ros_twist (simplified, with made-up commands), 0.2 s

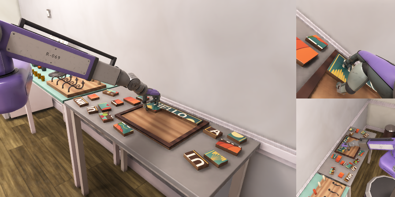R 688 202 763, 20 7 -98, 91 35 21, 57, tips 15 11 122, 24 83 123, 7 83 123, -8 30 75, -18 32 66. Base. Camera 253 -755 1258, 36 84 -40, 92 -39 2

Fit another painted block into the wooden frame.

twist: {linear: {x: 0.000, y: -0.002, z: 0.060}, angular: {x: 0.00, y: 0.00, z: 0.00}}
gripper: {position: 0.056}
thumb: {thumb_x: 0.000, thumb_y: 0.000, thumb_z: 0.000}
index: {index_x: 0.000, index_y: 0.000, index_z: 0.000}
middle: {middle_x: 0.000, middle_y: 0.000, middle_z: 0.000}
ring: {ring_x: 0.000, ring_y: 0.004, ring_z: 0.013}
little: {little_x: 0.000, little_y: 0.005, little_z: 0.016}
cmd_vel: {linear: {x: 0.000, y: 0.000}, angular: {z: 0.00}}
